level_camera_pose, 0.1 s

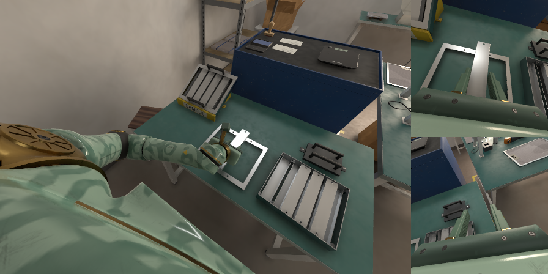R 532 344 95, 57 58 58, 72 0 -70, 46. L 111 488 336, 48 62 62, 79 0 -61, 37. Base. Head 35 52. Camera 574, 0 79 62, 100 0 0
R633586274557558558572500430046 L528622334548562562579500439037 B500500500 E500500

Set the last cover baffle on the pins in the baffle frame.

R633586274557558559572500430046 L540622326549562562579500438027
